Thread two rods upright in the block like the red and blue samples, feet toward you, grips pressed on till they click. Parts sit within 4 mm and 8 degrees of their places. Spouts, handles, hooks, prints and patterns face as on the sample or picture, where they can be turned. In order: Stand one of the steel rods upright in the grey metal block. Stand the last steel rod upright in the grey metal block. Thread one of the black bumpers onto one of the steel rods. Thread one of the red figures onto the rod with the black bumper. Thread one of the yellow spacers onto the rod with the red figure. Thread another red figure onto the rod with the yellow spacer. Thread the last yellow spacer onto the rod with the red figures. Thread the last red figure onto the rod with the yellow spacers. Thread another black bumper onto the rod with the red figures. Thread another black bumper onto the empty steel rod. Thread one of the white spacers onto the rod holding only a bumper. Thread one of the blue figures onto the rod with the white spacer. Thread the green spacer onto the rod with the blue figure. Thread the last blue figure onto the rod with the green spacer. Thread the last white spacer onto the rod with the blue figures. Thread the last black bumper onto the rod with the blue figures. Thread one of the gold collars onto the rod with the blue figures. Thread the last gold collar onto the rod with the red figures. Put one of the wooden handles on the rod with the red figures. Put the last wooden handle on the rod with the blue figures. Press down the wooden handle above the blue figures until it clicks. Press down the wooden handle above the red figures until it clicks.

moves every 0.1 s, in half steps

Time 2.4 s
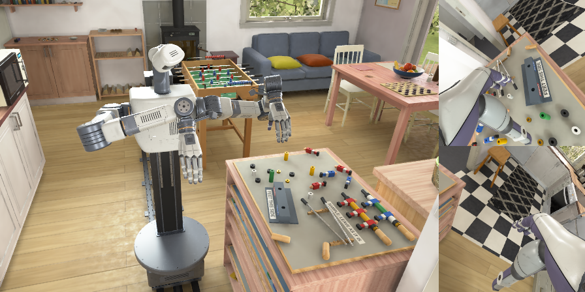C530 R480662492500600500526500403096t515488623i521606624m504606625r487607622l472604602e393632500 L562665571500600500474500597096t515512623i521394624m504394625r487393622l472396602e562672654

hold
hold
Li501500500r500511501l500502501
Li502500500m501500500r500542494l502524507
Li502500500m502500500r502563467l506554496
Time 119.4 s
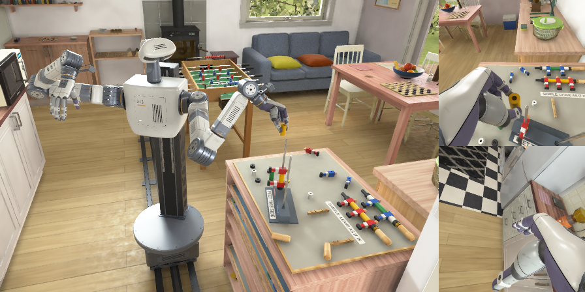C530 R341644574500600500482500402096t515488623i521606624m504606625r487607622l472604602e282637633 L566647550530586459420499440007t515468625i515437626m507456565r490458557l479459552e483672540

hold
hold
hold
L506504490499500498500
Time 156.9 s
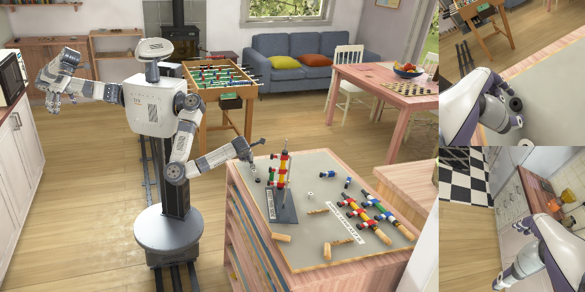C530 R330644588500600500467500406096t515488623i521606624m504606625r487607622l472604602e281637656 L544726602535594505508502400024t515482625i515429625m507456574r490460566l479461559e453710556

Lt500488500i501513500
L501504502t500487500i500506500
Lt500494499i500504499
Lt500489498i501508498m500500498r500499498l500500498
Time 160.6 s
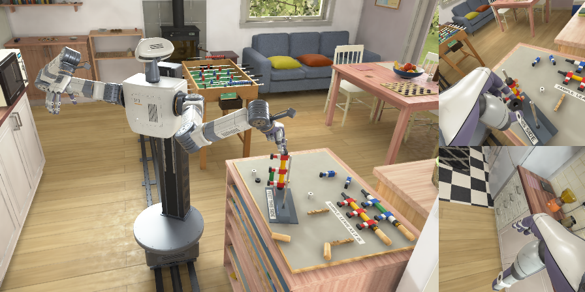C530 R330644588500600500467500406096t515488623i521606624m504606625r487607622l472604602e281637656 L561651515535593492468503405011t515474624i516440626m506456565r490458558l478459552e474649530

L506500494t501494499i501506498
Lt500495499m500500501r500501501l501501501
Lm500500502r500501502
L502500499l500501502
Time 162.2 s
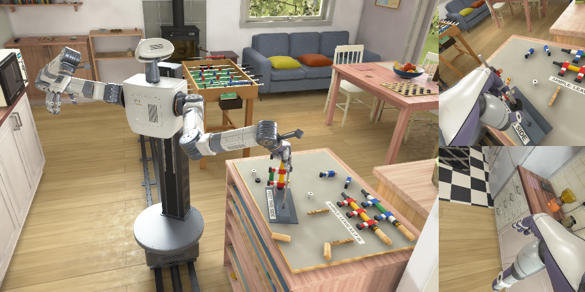C530 R330644588500600500467500406096t515488623i521606624m504606625r487607622l472604602e281637655 L568673513532594490467501406012t515475625i516440625m506456568r490459560l478460554e476660531

L498606501
L498608501500502500500
L500606500e486556512
L500606500e489550513
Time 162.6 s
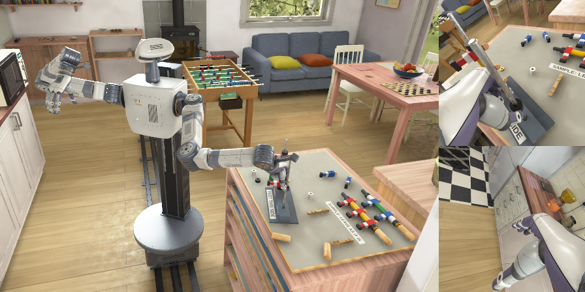C530 R330644588500600500467500406096t515488623i521606624m504606625r487607622l472604602e281637655 L568696513532594489465501406012t515475625i516440625m506456568r490459560l478460554e473674533

L500598500500502500500
L500582500
L498558501
L498538501t501496499i501504499
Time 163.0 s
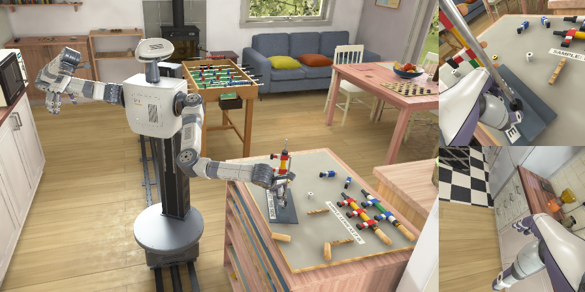C530 R330644588500600500467500406096t515488623i521606624m504606625r487607622l472604602e281637655 L568713513532594489465501406012t515475625i516440625m506456568r490459560l478460554e472683536

L500518500t500499500i500501500
Lt500501500i500499500
Lt500503500i499497500
Lt500505500i499495500
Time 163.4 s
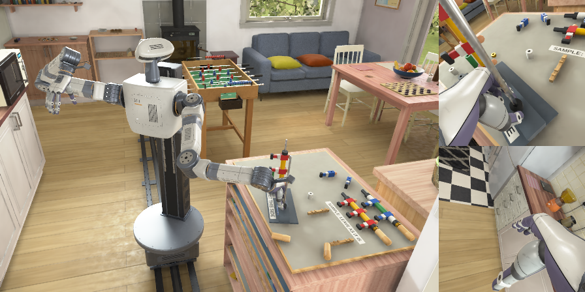C530 R330644588500600500467500406096t515488623i521606624m504606625r487607622l472604602e281637655 L568716513532594489465501406014t515477625i516439626m506456568r490459560l478460554e472684536

Lt500508500i499487500m500500502r500500502l500500502
Lt500503500i500489500m500501504r500500503l501501503
Lr500500503
Lt500498500m500501503l501501502
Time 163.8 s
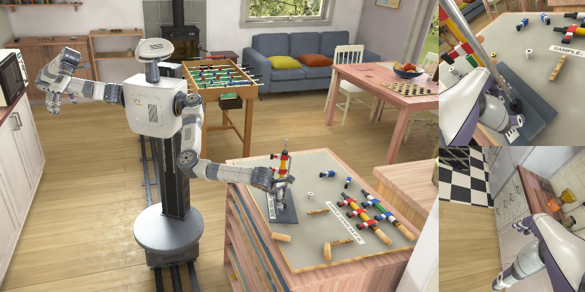C530 R330644588500600500467500406096t515488623i521606624m504606625r487607622l472604602e281637655 L568716513532594489465501406025t515481625i515426626m506457572r490459563l479461557e472684536

Lm500500502r500500502l500500502
Lm500500502
Lr500500502
Lr500501501
Lr500501501
hold
L496498500
L479494508500498500500
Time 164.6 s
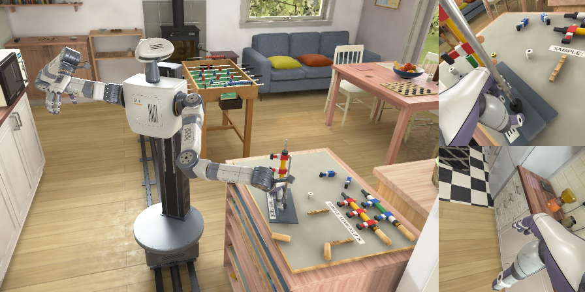C530 R330644588500600500467500406096t515488623i521606624m504606625r487607622l472604602e281637655 L567716513532594489465501406024t515480625i515426626m506457574r490460566l478461559e472684536

L461488516500494500500t500499500i500501500
L444482530500482500500
L434474550501472497500e446496503
L440472567502466499500
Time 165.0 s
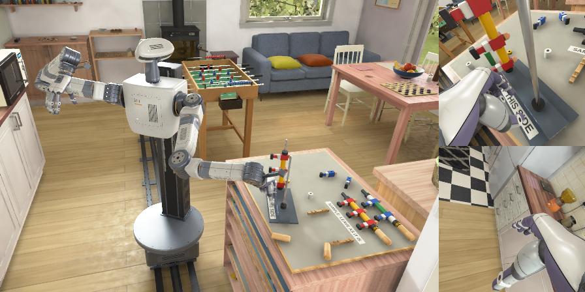C530 R330644588500600500467500406096t515488623i521606624m504606625r487607622l472604602e281637655 L557712520533594493476501403023t515480625i515427626m506457574r490460566l479461559e462684537

L449472580503464501500
L458474587503464501500
L464476590503464501500
L469480594503464501500
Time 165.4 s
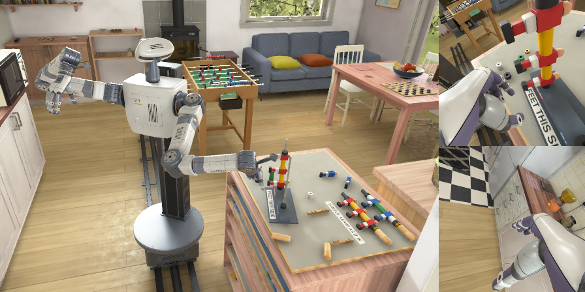C530 R330644588500600500467500406096t515488623i521606624m504606625r487607622l472604602e281637655 L547706538534594502501502400023t515480625i515427626m506457574r490460566l479461559e455685538

L471488598503466501500e489504504
L474498598502468499500e488510507
L478508598502470496500e494520510
L484518600501472495500
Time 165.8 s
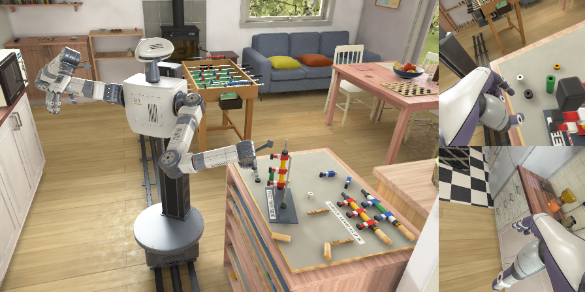C530 R330644588500600500467500406096t515488623i521606624m504606625r487607622l472604602e281637655 L541705556534594509522502402023t515480625i515427626m506457574r490460566l479461559e453687540

L489526597500474493500
L494534589502476492500
L497538578502478492500
L503536554501482495500
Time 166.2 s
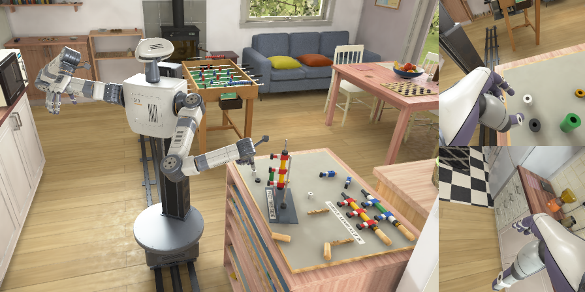C530 R330644588500600500467500406096t515488623i521606624m504606625r487607622l472604602e281637655 L539712578537591517542501409023t515480625i515427626m506457574r490460566l479461559e453695544

L505528529502486496500
L504516511
hold
hold
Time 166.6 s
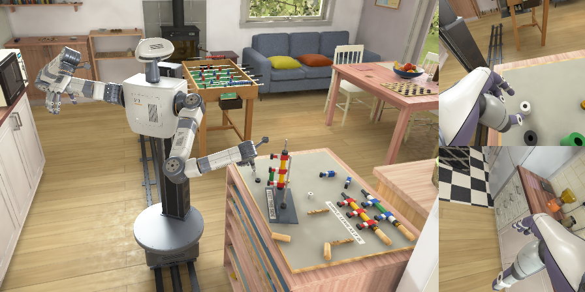C530 R330644588500600500467500406096t515488623i521606624m504606625r487607622l472604602e281637655 L540716583537591521547501412023t515480625i515427626m506457574r490460566l479461559e455698546

L500500500
L501502502
L506514503
L514524504
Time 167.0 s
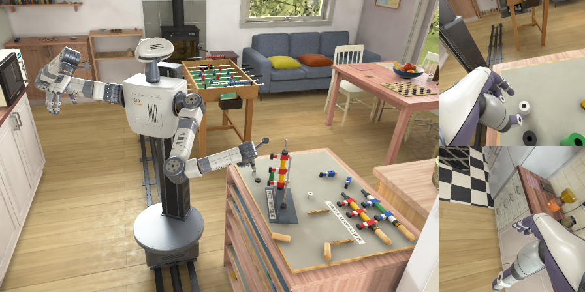C530 R330644588500600500467500406096t515488623i521606624m504606625r487607622l472604602e281637655 L541718583537591521547501412023t515480625i515427626m506457574r490460566l479461559e455698546

L516530504499500498500
L516530507
L513528506
L507522505
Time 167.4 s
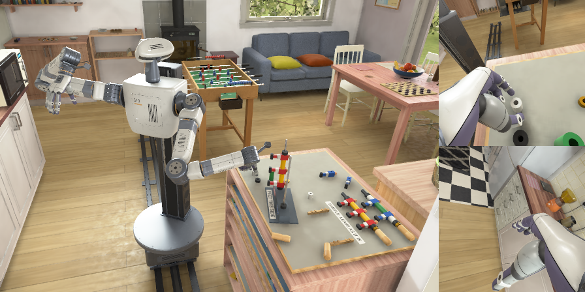C530 R330644588500600500467500406096t515488623i521606624m504606625r487607622l472604602e281637655 L544724584538590520547500412023t515480625i515427626m506457574r490460566l479461559e457701547

L504512502
hold
L500500500
Lt500493500i500507500
Lt500487500i500512500
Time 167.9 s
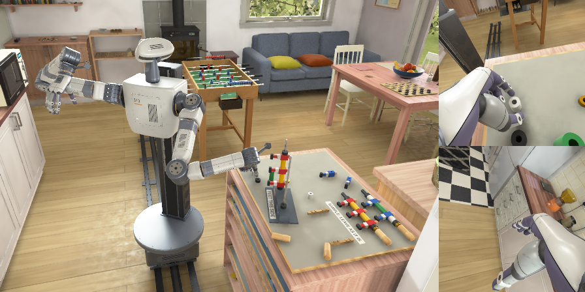C530 R330644588500600500467500406096t515488623i521606624m504606625r487607622l472604602e281637655 L544725585538590520547500412017t515476625i515431626m506457574r490460566l478461559e458702548

Lt499487500i500513500
Lt500496499i500505499
Lt501493497i501508497m500500497r500500497l500499498
Ll501500497
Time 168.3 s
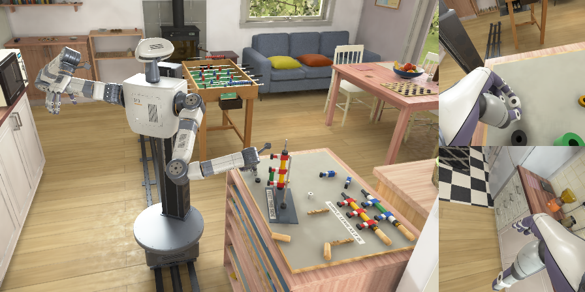C530 R330644588500600500467500406096t515488623i521606624m504606625r487607622l472604602e281637655 L544725584538590520547500412007t515469624i515438625m506457572r490460564l478460558e458702548

Lt501492498m500500497r500500497l501499497
Lm500500497r500500497l501499498
Lm500500497r500500497l500500498
Lm500500497r500500497l500500498
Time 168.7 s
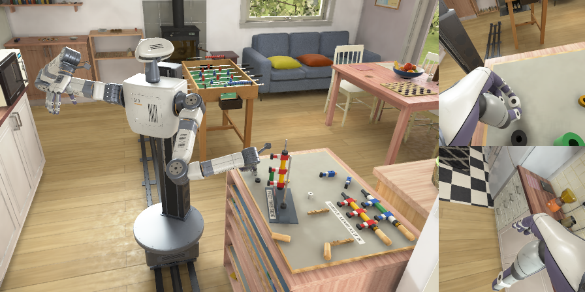C530 R330644588500600500467500406096t515488623i521606624m504606625r487607622l472604602e281637655 L544725584538590520547500412007t515469624i515438625m506457568r490460560l479460554e458702548

hold
L500496500m500500497r500499498l500499498
L500478500500504500500
L501456497500510500500
L498434480501518502500m500499498r499499499
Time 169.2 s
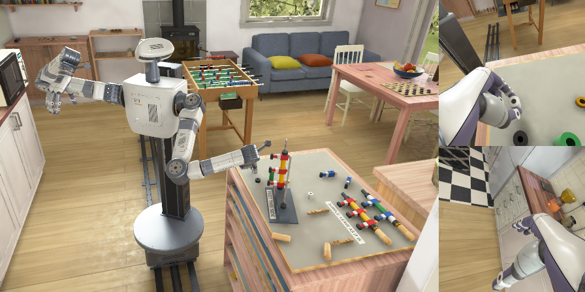C530 R330644588500600500467500406096t515488623i521606624m504606625r487607622l472604602e281637655 L544720584538590519544500410007t515469624i515438625m507456566r490459558l478459553e457701547

L494420462499526503500
L492414447499528503500
L493418440502526503500e482452476
L493418432502526503500e482448476
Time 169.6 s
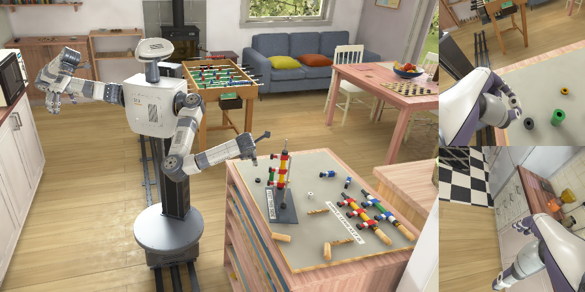C530 R330644588500600500467500406096t515488623i521606624m504606625r487607622l472604602e281637655 L543703574539591512526501404007t515469624i515438625m507455564r490458558l478459552e454692542

L494422430502526503500e485448478
L496424429502524503500
L499424427501522502500
L505426428500522500500
